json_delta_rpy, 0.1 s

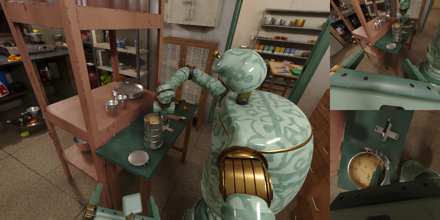R 425 -208 188, 11 -32 -94, -95 -31 -1, 20. L 337 353 339, 45 -80 -39, -87 -31 -38, 110. Base. Camera 212 531 689, 23 -83 -50, -95 -30 6

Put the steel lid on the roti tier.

{"right": {"position": {"x": -0.3, "y": -0.4, "z": 12.6}}}
